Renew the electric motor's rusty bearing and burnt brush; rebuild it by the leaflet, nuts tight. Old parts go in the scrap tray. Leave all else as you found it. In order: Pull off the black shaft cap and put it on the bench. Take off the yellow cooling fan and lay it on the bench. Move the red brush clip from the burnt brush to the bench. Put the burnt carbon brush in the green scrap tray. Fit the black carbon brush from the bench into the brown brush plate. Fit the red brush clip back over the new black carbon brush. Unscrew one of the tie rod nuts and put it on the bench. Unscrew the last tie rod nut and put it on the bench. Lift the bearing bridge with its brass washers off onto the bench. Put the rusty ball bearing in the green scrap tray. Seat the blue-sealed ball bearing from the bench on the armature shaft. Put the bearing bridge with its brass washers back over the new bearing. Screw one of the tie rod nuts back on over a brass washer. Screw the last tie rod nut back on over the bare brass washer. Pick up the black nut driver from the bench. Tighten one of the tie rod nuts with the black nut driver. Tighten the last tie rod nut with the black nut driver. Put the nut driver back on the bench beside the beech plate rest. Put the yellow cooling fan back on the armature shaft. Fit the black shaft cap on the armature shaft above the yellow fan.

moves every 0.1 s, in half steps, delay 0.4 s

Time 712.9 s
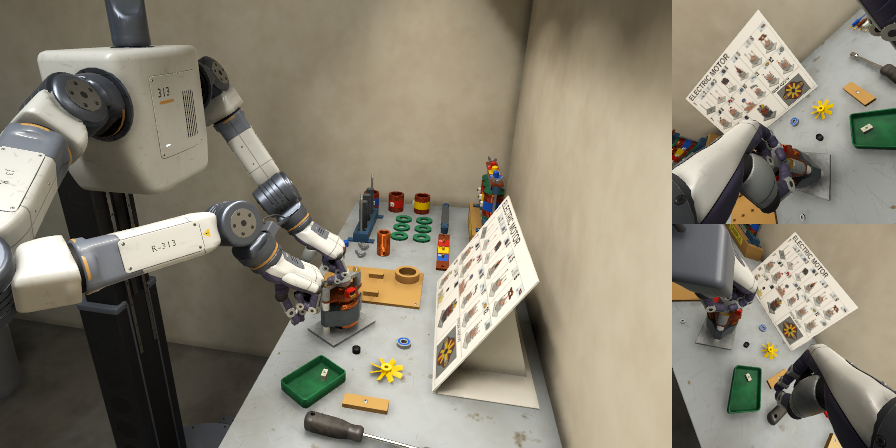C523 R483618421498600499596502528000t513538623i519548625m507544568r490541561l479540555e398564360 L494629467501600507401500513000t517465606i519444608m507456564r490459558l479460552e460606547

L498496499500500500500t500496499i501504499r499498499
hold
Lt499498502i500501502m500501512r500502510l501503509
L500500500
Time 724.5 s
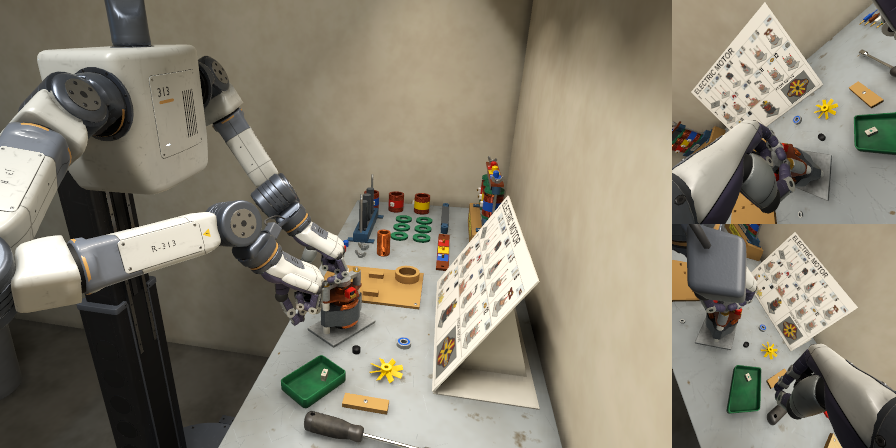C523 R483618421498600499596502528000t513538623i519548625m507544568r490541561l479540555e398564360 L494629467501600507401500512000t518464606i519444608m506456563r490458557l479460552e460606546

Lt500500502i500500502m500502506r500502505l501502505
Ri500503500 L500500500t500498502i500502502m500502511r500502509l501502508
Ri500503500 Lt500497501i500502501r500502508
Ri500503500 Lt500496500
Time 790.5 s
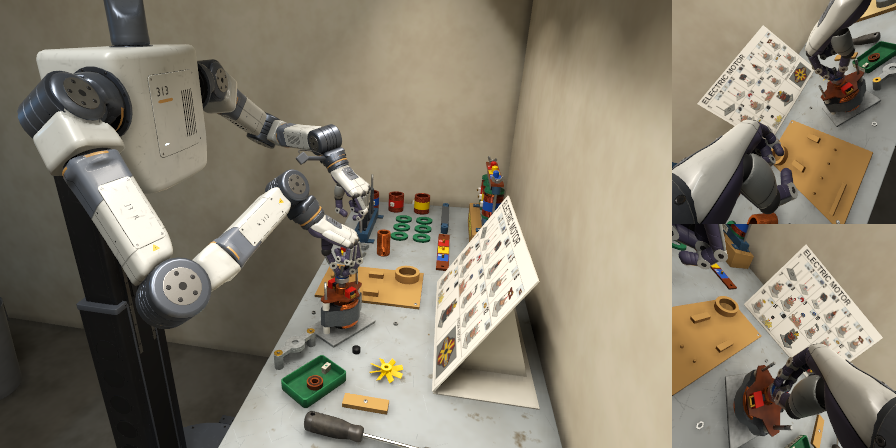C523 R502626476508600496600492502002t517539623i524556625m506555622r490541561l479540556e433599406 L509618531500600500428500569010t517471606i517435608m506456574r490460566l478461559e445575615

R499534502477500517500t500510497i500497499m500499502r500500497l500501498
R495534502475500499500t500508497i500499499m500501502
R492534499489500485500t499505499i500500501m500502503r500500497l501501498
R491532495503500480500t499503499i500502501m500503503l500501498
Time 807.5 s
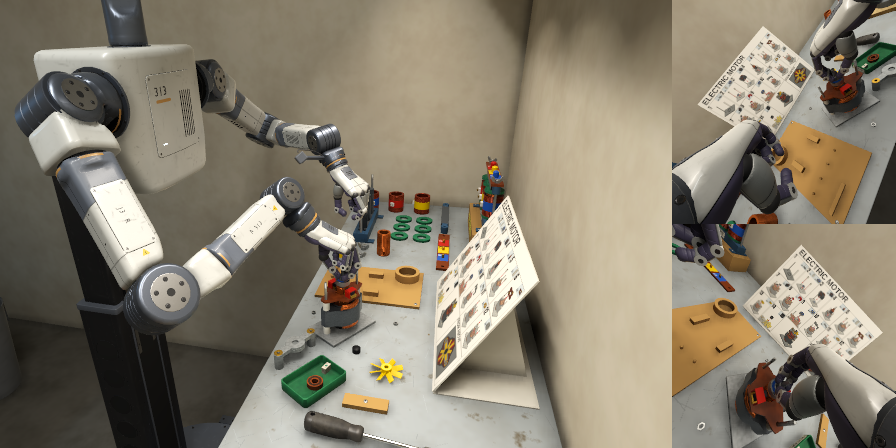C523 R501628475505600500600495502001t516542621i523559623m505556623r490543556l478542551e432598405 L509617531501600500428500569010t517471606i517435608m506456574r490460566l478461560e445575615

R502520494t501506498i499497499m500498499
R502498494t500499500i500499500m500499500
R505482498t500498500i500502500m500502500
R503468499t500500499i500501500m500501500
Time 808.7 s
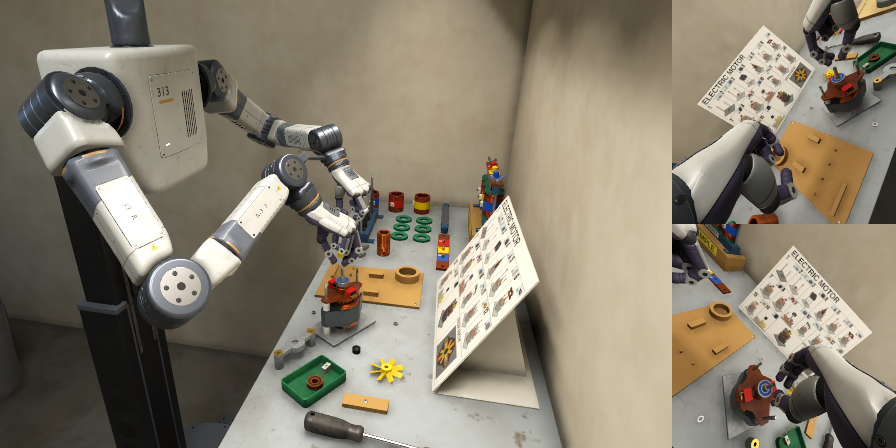C523 R498615470501600498600499493027t515528623i523571625m505569624r490542558l478541552e434596403 L510618531500600500428500569010t517471606i517435608m506456574r490460566l478461560e445575615

R451590456497544501500r500500502l501500503e424526491
R470598472498532499500t500499500r500500502l501500502e437520497
R483592483498522499500r500500502l500500501e452516501
R489582489498516499500l500500501e466514506
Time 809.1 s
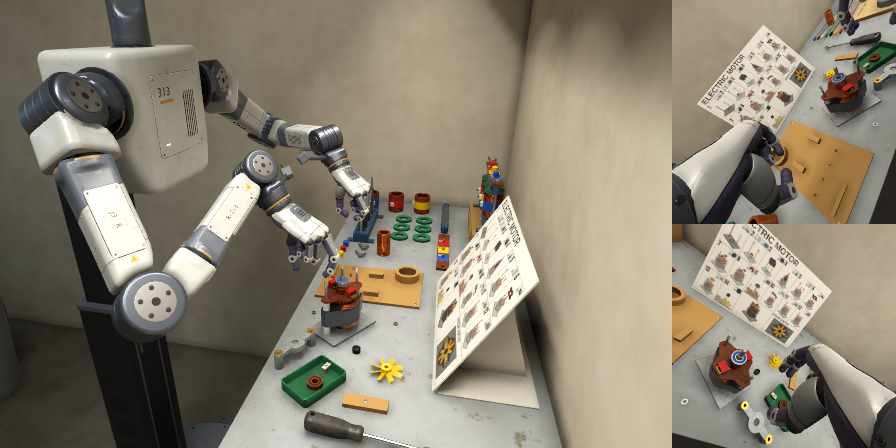C523 R483617455501600498590499456054t515513624i523582625m506581625r490540563l478539557e421601399 L510618531500600500428500569010t517471606i517435608m506456574r490460566l478461560e445575615

R493566495498512499500r500500501e477510509
R494554498500508500500
R498540499
R500528500
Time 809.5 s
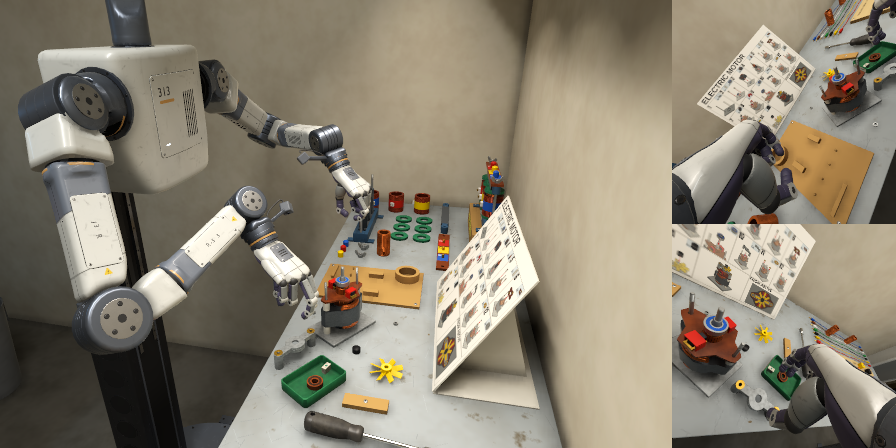C523 R477635450500600497579498438055t515512624i523582625m506582625r490540565l479538559e411605399 L510618531500600500428500569010t517471606i517435608m506456574r490460566l478461560e445575615

R500514500
hold
hold
R502510501
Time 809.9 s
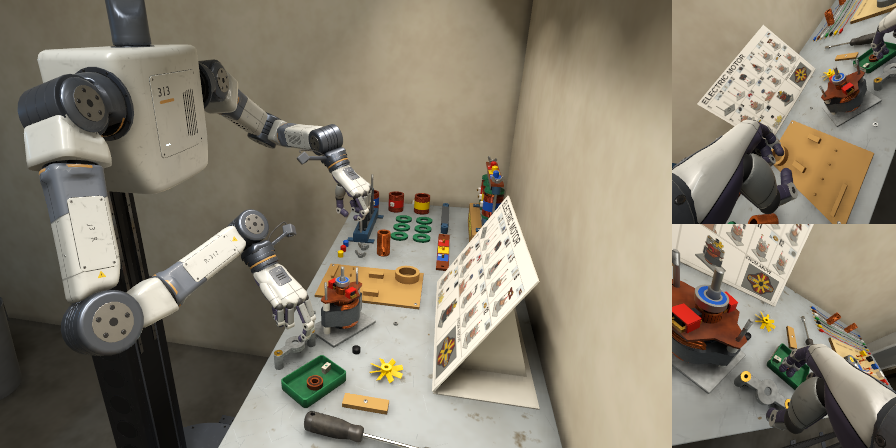C523 R476646449500600496575498434056t515512624i523582625m506582625r490540566l479539560e408606400 L510618531500600500428500569010t517471606i517435608m506456574r490460566l478461560e445575615

R504522501
R503528503
R503528503
R501524503
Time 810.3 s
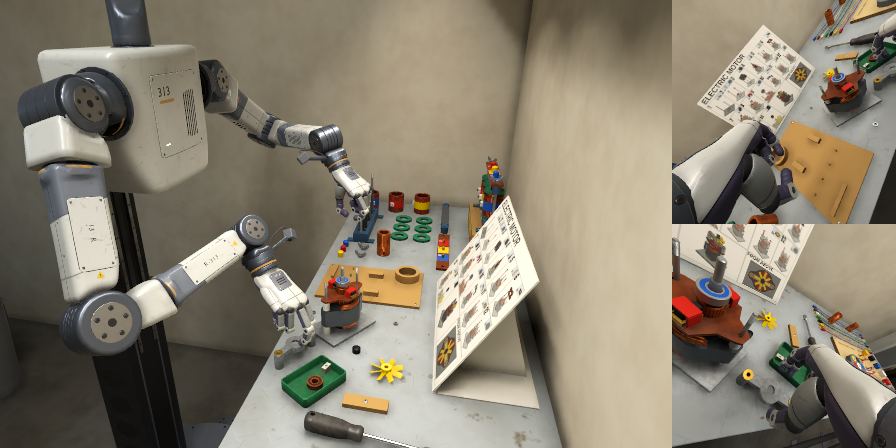C523 R476647449500600496576498435056t515512624i523582625m506582625r490540566l479539560e408606400 L510618531500600500428500569010t517471606i517435608m506456574r490460566l478461560e445575615

R502518501
R500510500
hold
hold
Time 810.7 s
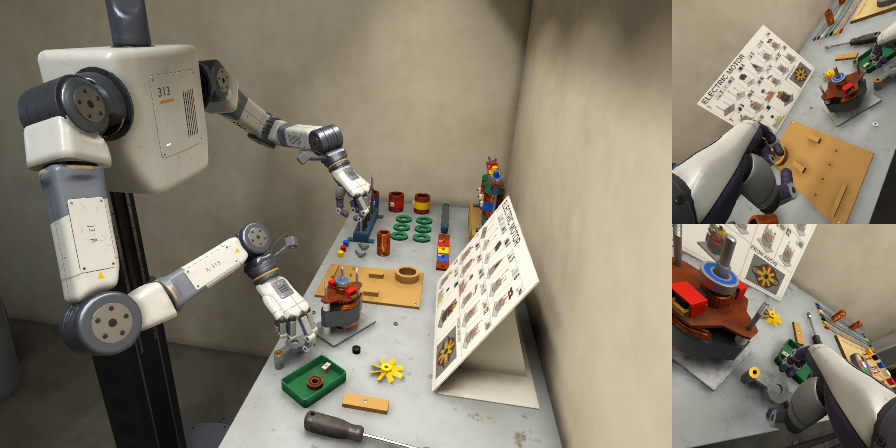C523 R477653450500600496575498434056t515512624i523582625m506582625r490540566l479539560e407607402 L510618531500600500428500569010t517471606i517435608m506456574r490460566l478461560e445575615

Rt500505500i500495500m500495500
hold
Rt500505500i500495500m500495500
Rt500504500i500495500m500495500
Rt500504500i500495500m500495500
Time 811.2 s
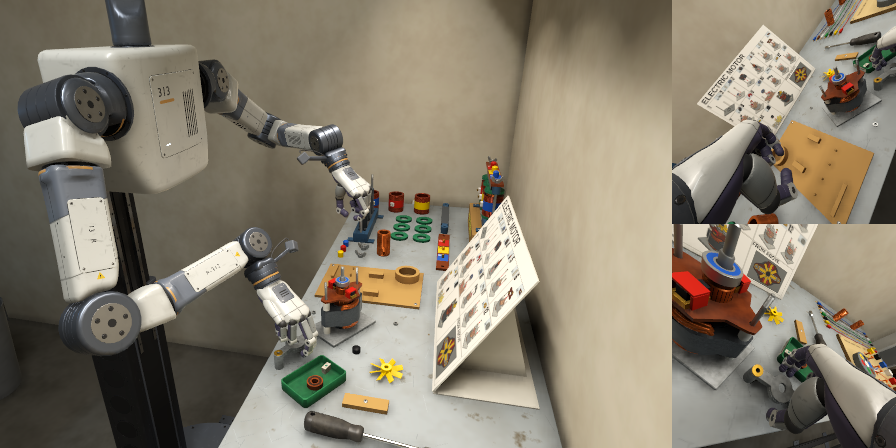C523 R477654450500600496576498434055t515512624i523582625m506582625r490540566l479539560e406607402 L510618531500600500428500569010t517471606i517435608m506456574r490460566l478461560e445575615

Rt500504500i500495500m500495500
Rt500504500i500495500m500495500
Rt500504500i500495500m500495500
Ri500498500m500499500
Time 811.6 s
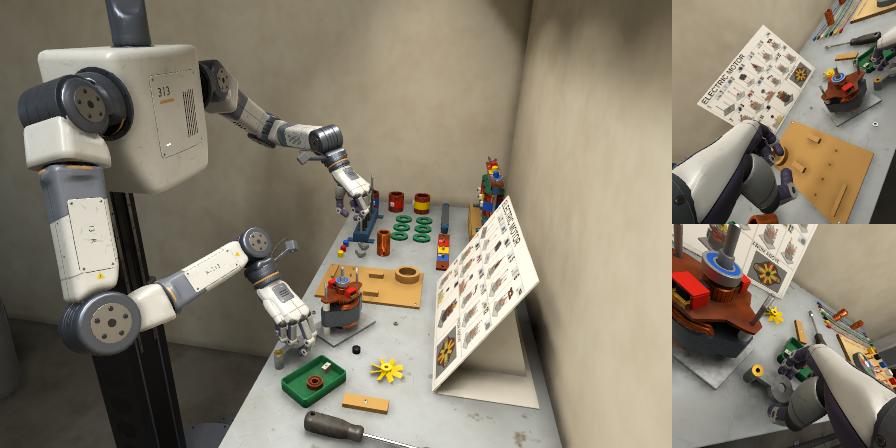C523 R477654450500600496576498434043t515518624i523575625m506575625r490540566l479539560e406607402 L510618531500600500428500569010t517471606i517435608m506456574r490460566l478461560e445575615

Rt501512498i499495499m500496498r500500498l500501498
Rt502520496i499492498m500492497r500500497l501500497
Rt502522494i499490497m500491496l501500497
Rt502523494i499488497m500489496r500500497l501501497
Rr500500497l501500497
Rt502521495i498487497l500500498
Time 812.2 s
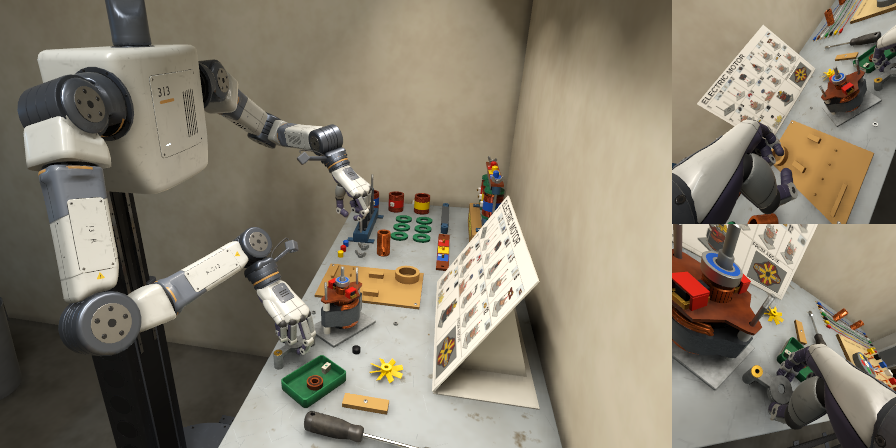C523 R477654450500600496576498434035t515521624i523571626m506571625r490540565l478539559e406607402 L510618531500600500428500569010t517471606i517435608m506456574r490460566l478461560e445575615

Rr500500497l500500498
hold
Rm499489497r500501497l500501498
hold
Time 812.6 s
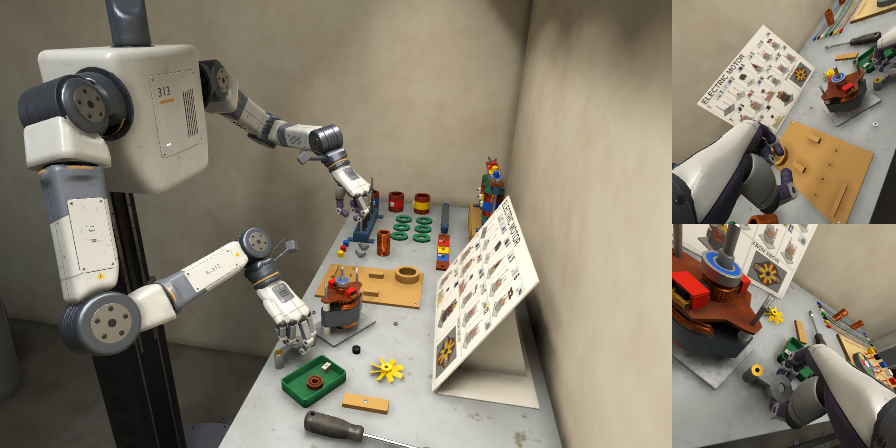C523 R477654450500600496576498434034t515522624i524571625m506570625r490540561l479539555e406607402 L510618531500600500428500569010t517471606i517435608m506456574r490460566l478461560e445575615

hold
R500490500500498500500t502522494i499488497m500490497r500501499l500501499
R502478501500496500500
R502466501500490500500e513490483
R502460501499482502500r499501499l500501499
R502454501499476502500
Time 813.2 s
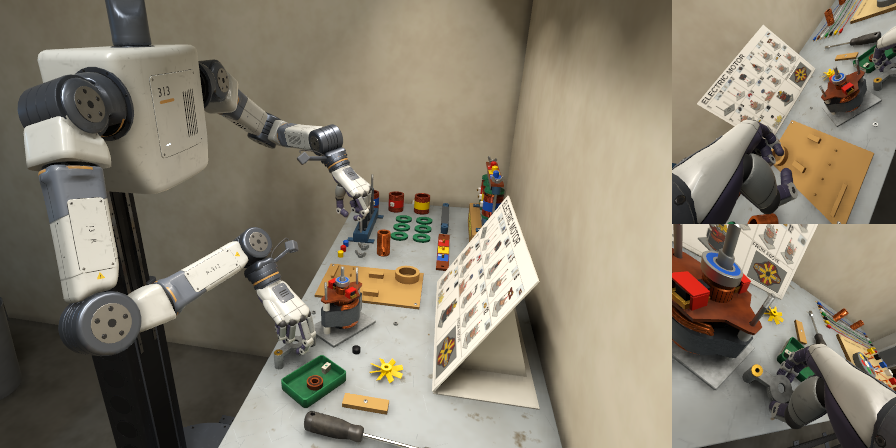C523 R477654450500600496576498435034t515522624i524571625m505569625r490541557l479540552e406607402 L510618531500600500428500569010t517471606i517435608m506456574r490460566l478461560e445575615

R504452501500472500500
R503452503502468501500
R503450503502464501500
R505452504502462501500
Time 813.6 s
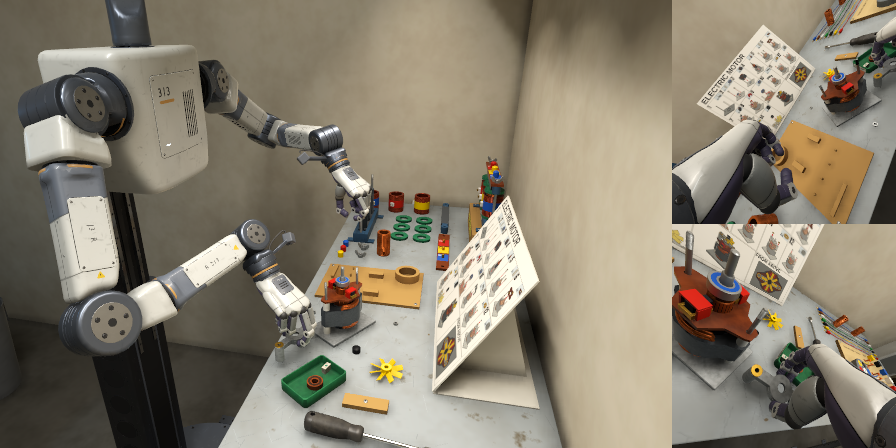C523 R477647450500600496581498442034t515522624i524571625m506569625r490542556l478542551e409605397 L510618531500600500428500569010t517471606i517435608m506456574r490460566l478461560e445575615

R507456505500462500500
R507458505500464500500e516466463
R507460505502464501500
R506462507501464503500
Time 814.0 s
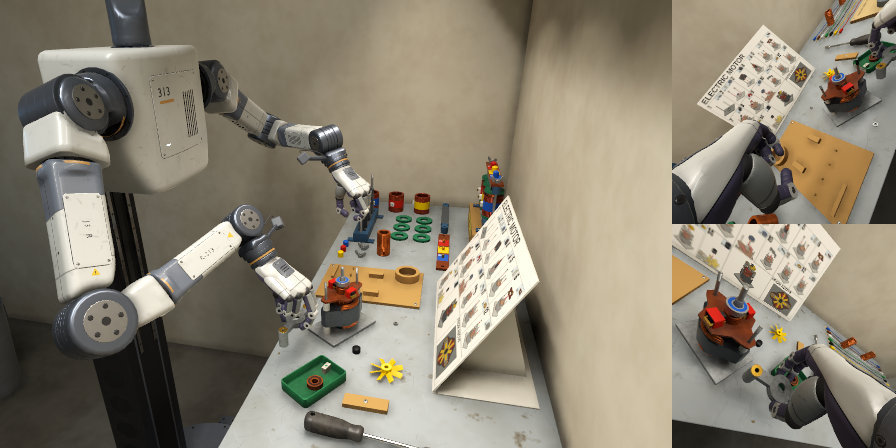C523 R478637451500600497593499462034t515522624i524571625m506569625r490542556l478542551e410600390 L510618531500600500428500569010t517471606i517435608m506456574r490460566l478461560e445575615

R506466507501464503500
R508466507502464501500
R509468505502464501500
R509470505502464501500
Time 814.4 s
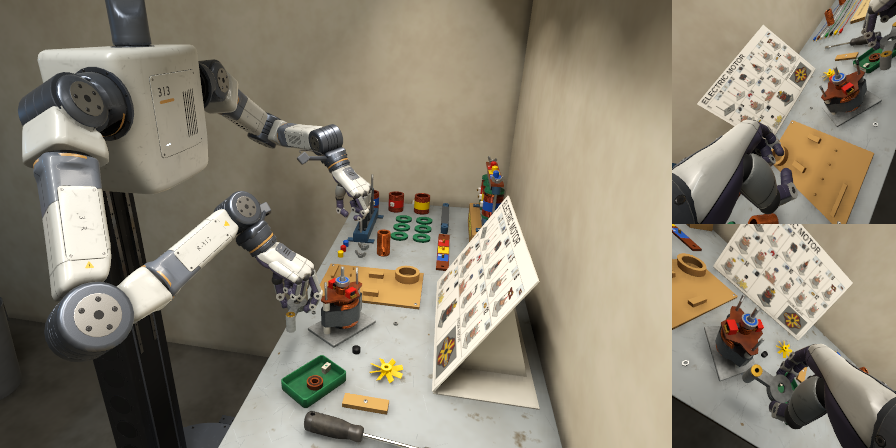C523 R479629452500600497599499487033t515522624i524571625m506569625r490542556l478542551e413593383 L510618531500600500428500569010t517471606i517435608m506456574r490460566l478461560e445575615

R510472508502462501500
R509474510500464500500
R511476511500464500500
R512480509502464501500
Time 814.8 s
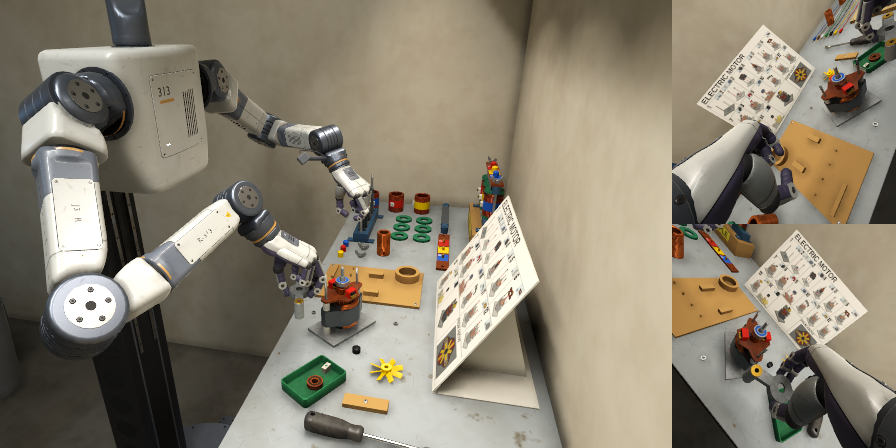C523 R481622453500600498599500513033t515522624i524571625m506569625r490542556l478542551e416587378 L510618531500600500428500569010t517471606i517435608m506456574r490460566l478461560e445575615

R512482509502464501500e518466481
R512482509502464501500
R511484511502462501500
R511486511502462501500
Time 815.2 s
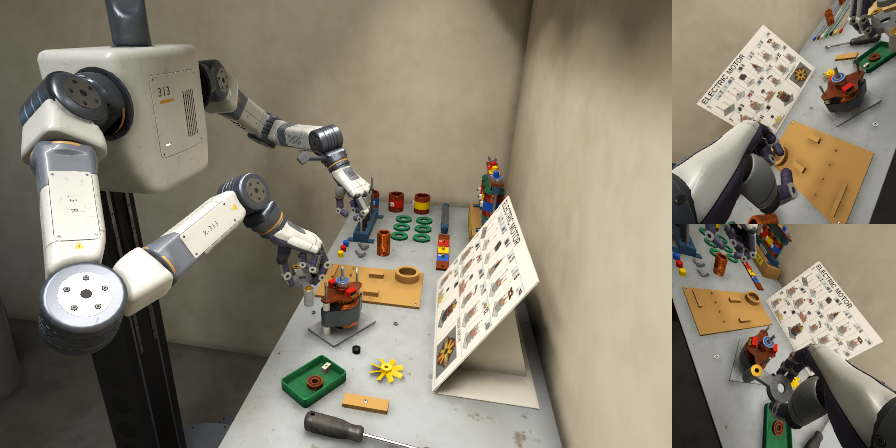C523 R483617455500600498592500538033t515522624i524571625m506569625r490542556l478542551e419581375 L510618531500600500428500569010t517471606i517435608m506456574r490460566l478461560e445575615

R511488511500464500500
R513490511500464500500
R513490511502464501500
R513492511502464501500
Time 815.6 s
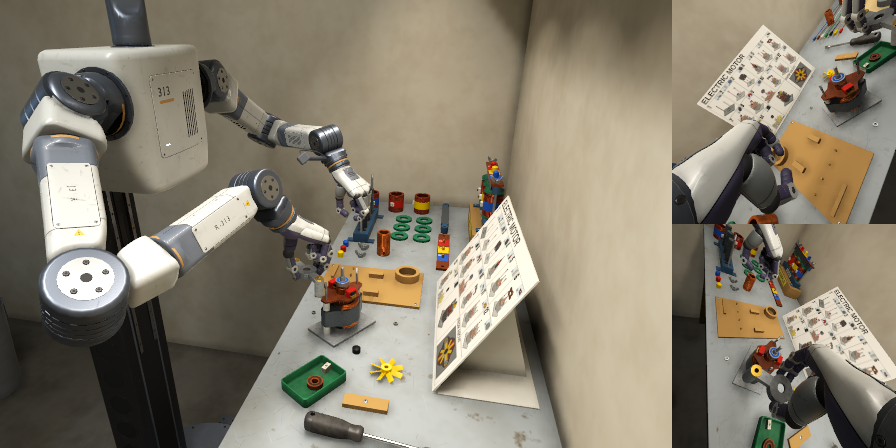C523 R485614457500600499579500561033t515522624i524571625m506569625r490542556l478542551e423575372 L510618531500600500428500569010t517471606i517435608m506456574r490460566l478461560e445575615

R511494511502464501500
R512496513500462500500
R513496511500462500500
R513498511500464500500
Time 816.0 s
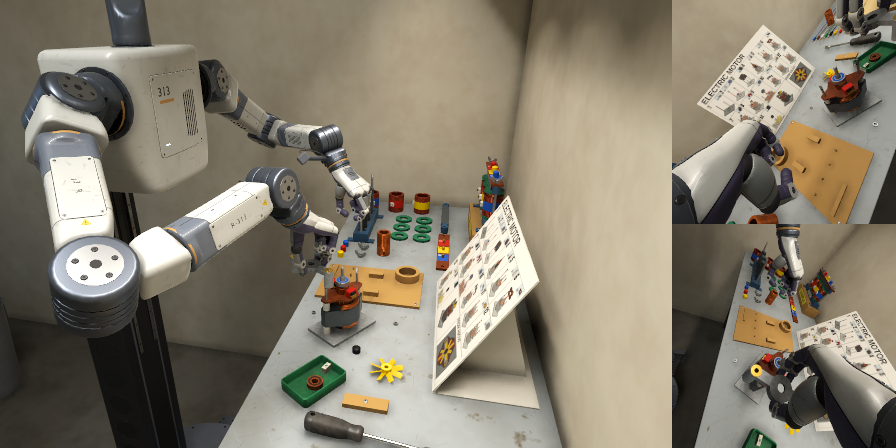C523 R488612459500600500561500579033t515522624i524571625m506569625r490542556l478542551e428572372 L510618531500600500428500569010t517471606i517435608m506456574r490460566l478461560e445575615

R513498511502464501500
R513500511502464501500
R513500511502462501500
R512500513500464500500
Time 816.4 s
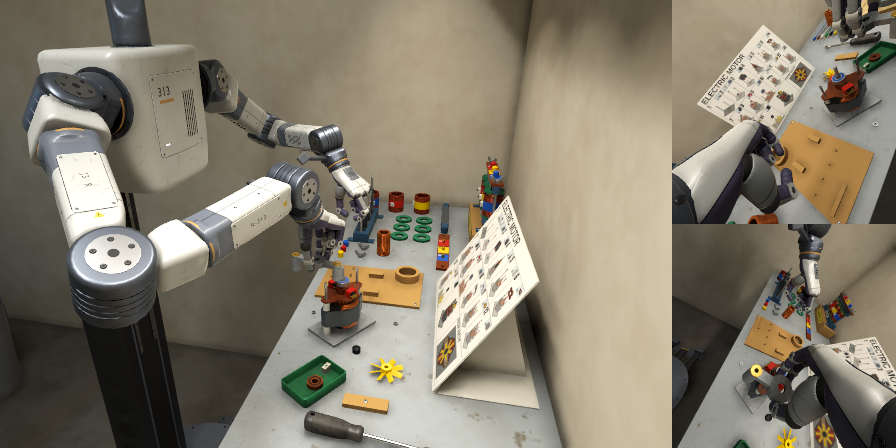C523 R490611462500600500538500592033t515522624i524571625m506569625r490542556l478542551e434570375 L510618531500600500428500569010t517471606i517435608m506456574r490460566l478461560e445575615

R512500513500464500500
R514500514500464500500
R515500512500462500500
R514500514500462500500
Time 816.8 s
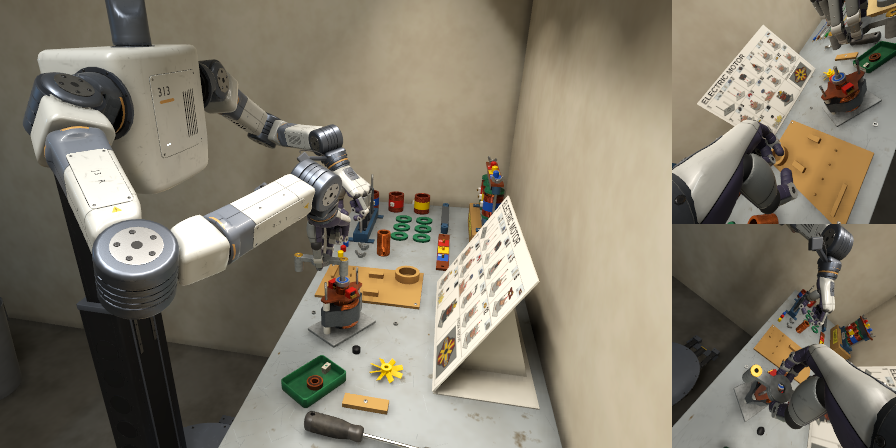C523 R493611464499600501513499599033t515522624i524571625m506569625r490542556l478542551e440570379 L510618531500600500428500569010t517471606i517435608m506456574r490460566l478461560e445575615

R514502514502464501500i498487497m501491497r500501500
R516502515502464501500
R516502515500464500500
R518502515500464500500
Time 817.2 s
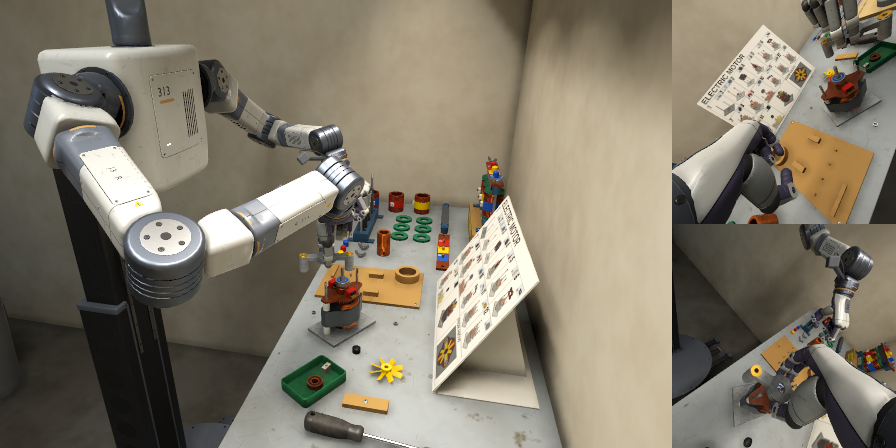C523 R495611467499600501487499599033t515522624i524571625m506569625r490542556l478542551e447570386 L510618531500600500428500569010t517471606i517435608m506456574r490460566l478461560e445575615

R517502517500464500500
R517502517500466500500e536484541
R517504517500468500500
R518506515500472500500
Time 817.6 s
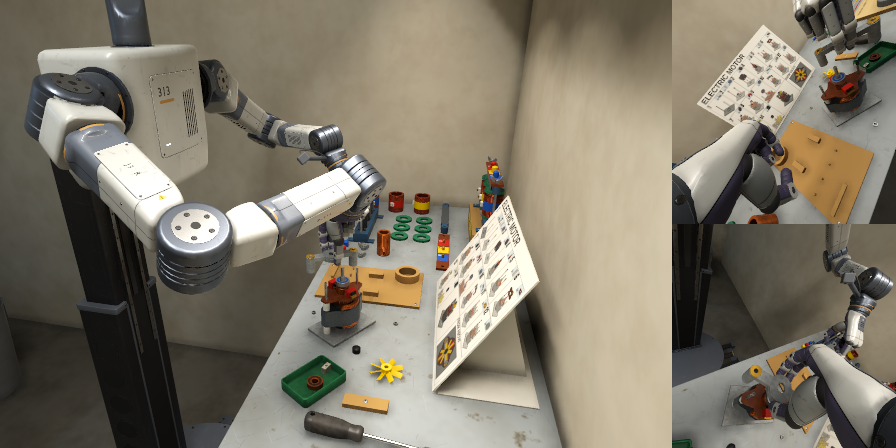C523 R498612470499600501462498593033t515522624i524571625m507569625r490543556l478542551e454569394 L510618531500600500428500569010t517471606i517435608m506456574r490460566l478461560e445575615

R514510514502478501500
R510516508501484498500
R505524504500490500500
R502526501
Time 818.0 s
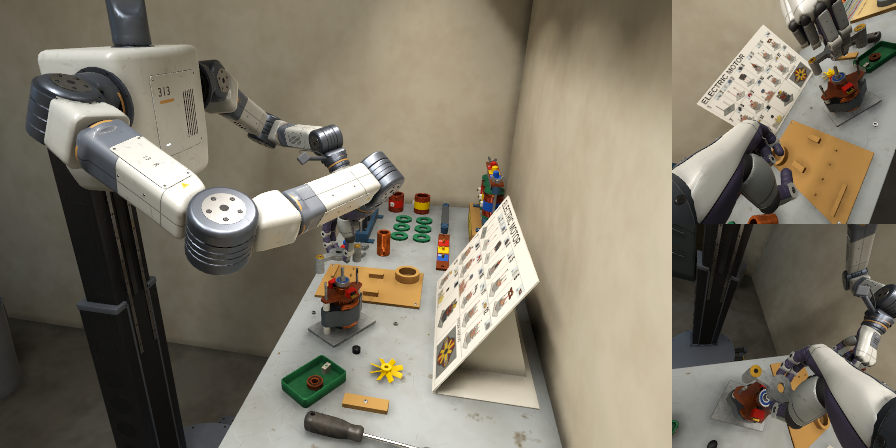C523 R502613473498600502441498581033t515522624i524571625m507569625r490543556l478542551e461566403 L510618531500600500428500569010t517471606i517435608m506456574r490460566l478461560e445575615

R500522500
R500512500
hold
hold
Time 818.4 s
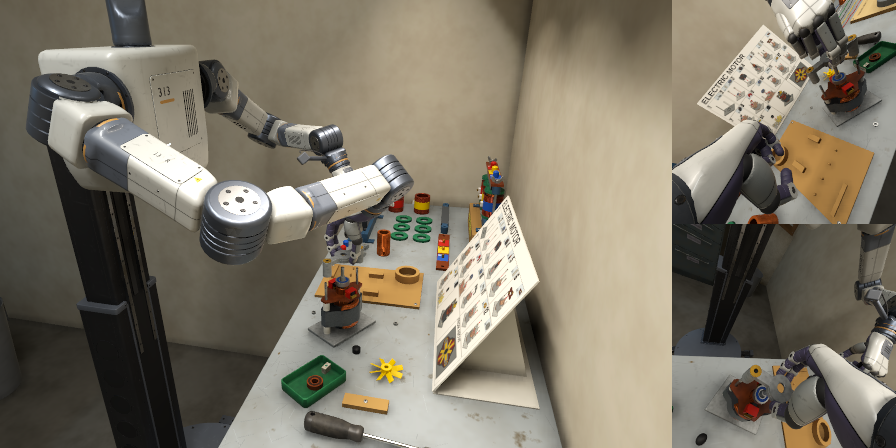C523 R504616475498600502433497574033t515522624i524571625m507569625r490543556l478542551e462567407 L510618531500600500428500569010t517471606i517435608m506456574r490460566l478461560e445575615

hold
R496496499501500503500
R494494500500500504500
R494496500
